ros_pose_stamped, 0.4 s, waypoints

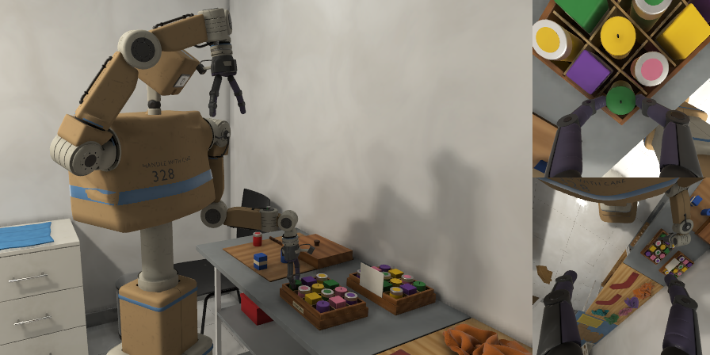R 239 57 709, 14 0 -99, 0 100 0, 126, tips 0 -74 146, 0 74 147. L 297 400 68, 14 3 -99, 21 -98 0, 37, tips 0 27 145, 0 -27 146. Base. Camera 947 -972 781, -48 85 -21, 87 50 1
right_pose: {position: {x: 0.2390, y: 0.0574, z: 0.7087}, orientation: {x: 0.000, y: 0.998, z: 0.001, w: 0.069}}
right_gripper: {position: 0.1261}
right_thumb: {thumb_x: 0.0000, thumb_y: -0.0744, thumb_z: 0.1461}
right_index: {index_x: 0.0000, index_y: 0.0736, index_z: 0.1467}
left_pose: {position: {x: 0.2969, y: 0.4001, z: 0.0683}, orientation: {x: -0.992, y: -0.103, z: -0.070, w: 0.006}}
left_gripper: {position: 0.0369}
left_thumb: {thumb_x: 0.0000, thumb_y: 0.0266, thumb_z: 0.1455}
left_index: {index_x: 0.0000, index_y: -0.0269, index_z: 0.1460}
base: {forward: 0.0000, left: 0.0000, turn_left: 0.000}

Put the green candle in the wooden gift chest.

right_pose: {position: {x: 0.2387, y: 0.0571, z: 0.7088}, orientation: {x: 0.000, y: 0.998, z: 0.001, w: 0.068}}
left_pose: {position: {x: 0.2968, y: 0.3998, z: 0.0663}, orientation: {x: -0.992, y: -0.103, z: -0.071, w: 0.006}}
left_gripper: {position: 0.0410}
left_thumb: {thumb_x: 0.0000, thumb_y: 0.0300, thumb_z: 0.1456}
left_index: {index_x: 0.0000, index_y: -0.0303, index_z: 0.1462}
base: {forward: 0.0002, left: 0.0000, turn_left: 0.000}
